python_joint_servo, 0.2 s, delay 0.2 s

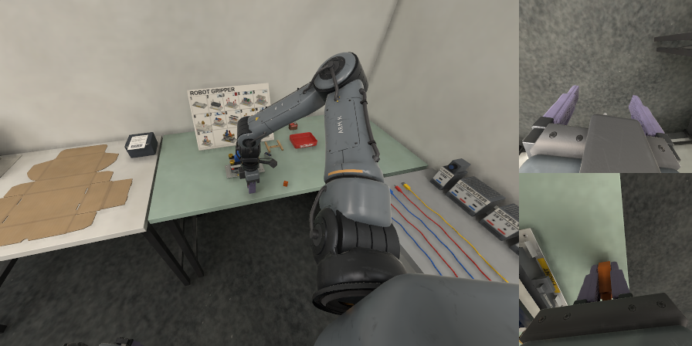R joints 11 117 -49 107 -48 15 78, 260 -626 828, 0 -1 -100, -36 93 -1, 22. L joints 27 -12 -37 84 18 -114 22, 487 -49 775, 0 0 -100, 0 -100 0, 94. Torso joints 307. Base. Head -84 44. Camera 169 -82 1445, 8 -72 -69, -99 -10 0
right.servo_j([0.189, 2.042, -0.847, 1.875, -0.845, 0.262, 1.365])
right.gripper.move(0.022)
left.servo_j([0.480, -0.218, -0.647, 1.459, 0.315, -1.986, 0.379])
left.gripper.move(0.094)
torso.move(0.307)
base.move(0.000, 0.000, 0.000)
head.move(-1.466, 0.766)

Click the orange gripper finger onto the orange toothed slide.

right.servo_j([0.155, 2.098, -0.770, 1.703, -0.922, 0.435, 1.249])
right.gripper.move(0.000)
